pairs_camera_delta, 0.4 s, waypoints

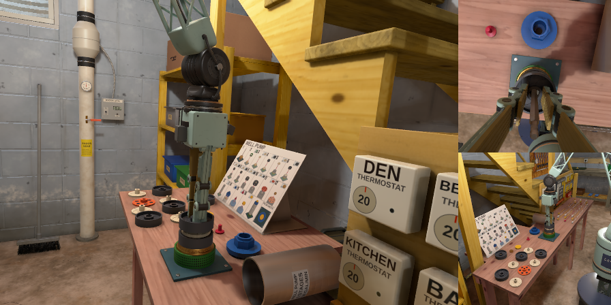R -78 142 710, -7 99 15, 40 16 -90, 29. Camera 386, 7 -99 -15

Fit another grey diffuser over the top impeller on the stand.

position x=-1 y=+16 z=+2 rotation rx=+0.3 ry=+0.1 rz=-0.2 grip=+11
